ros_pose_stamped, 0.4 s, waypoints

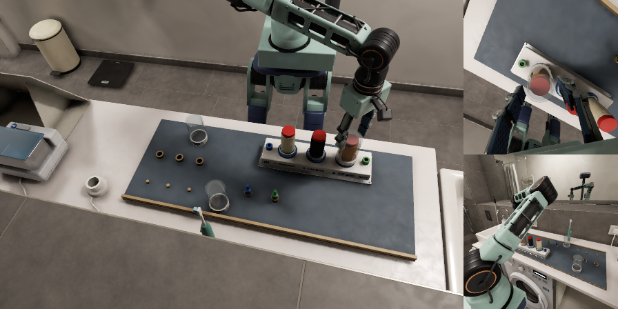R 470 214 165, 0 0 -100, 69 -72 0, 66. Base. Camera 1085 81 914, -55 -19 -81, -20 97 -9
pose: {position: {x: 0.4696, y: 0.2144, z: 0.1654}, orientation: {x: -0.929, y: -0.371, z: -0.001, w: 0.002}}
gripper: {position: 0.0659}
base: {forward: 0.0000, left: 0.0000, turn_left: 0.000}

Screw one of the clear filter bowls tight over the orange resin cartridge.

pose: {position: {x: 0.4691, y: 0.2144, z: 0.1656}, orientation: {x: -0.910, y: -0.414, z: -0.001, w: 0.001}}
gripper: {position: 0.0441}
base: {forward: 0.0000, left: -0.0001, turn_left: 0.000}
